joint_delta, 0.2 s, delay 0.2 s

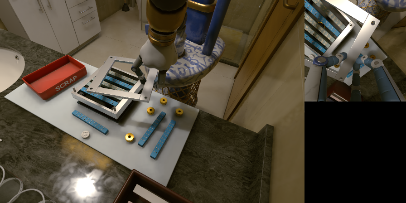R joints -17 16 16 93 -8 76 -82, 436 197 135, -3 -10 -99, -45 89 -7, 13, tips 0 -30 145, 6 4 144, -3 5 144. Torso joints 400. Camera 722 414 481, -51 -39 -77, -65 76 4

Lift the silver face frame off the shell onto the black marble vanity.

R428486564527478499467525t500537478i463478458m536476455
